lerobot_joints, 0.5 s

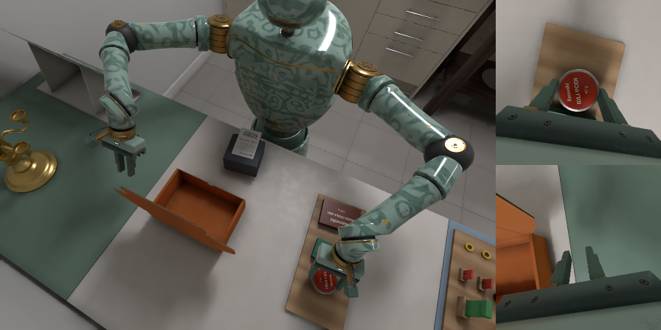R joints 119 50 -97 97 103 -84 71, 655 -268 128, 47 3 -88, 5 -100 -1, 26. L joints 125 57 -121 90 105 -68 60, 644 384 42, 37 4 -93, 10 -99 0, 69. Torso joints 180. Base. Camera 792 211 803, -42 -21 -88, -47 88 1
{"right_j1.pos": 118.9, "right_j2.pos": 50.3, "right_j3.pos": -97.4, "right_j4.pos": 97.2, "right_j5.pos": 103.0, "right_j6.pos": -84.3, "right_j7.pos": 70.9, "right_grip.pos": 24, "left_j1.pos": 125.0, "left_j2.pos": 56.5, "left_j3.pos": -120.7, "left_j4.pos": 89.9, "left_j5.pos": 104.7, "left_j6.pos": -68.2, "left_j7.pos": 59.8, "left_grip.pos": 63, "t1.pos": 180.3, "forward.pos": 0.0, "left.pos": 0.0, "turn_left.pos": 0.0}

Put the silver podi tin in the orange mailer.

{"right_j1.pos": 118.5, "right_j2.pos": 50.3, "right_j3.pos": -97.5, "right_j4.pos": 97.1, "right_j5.pos": 102.6, "right_j6.pos": -83.9, "right_j7.pos": 70.7, "right_grip.pos": 24, "left_j1.pos": 132.3, "left_j2.pos": 48.6, "left_j3.pos": -118.5, "left_j4.pos": 95.0, "left_j5.pos": 111.5, "left_j6.pos": -77.9, "left_j7.pos": 72.9, "left_grip.pos": 59, "t1.pos": 183.1, "forward.pos": 0.0, "left.pos": 0.0, "turn_left.pos": 0.0}
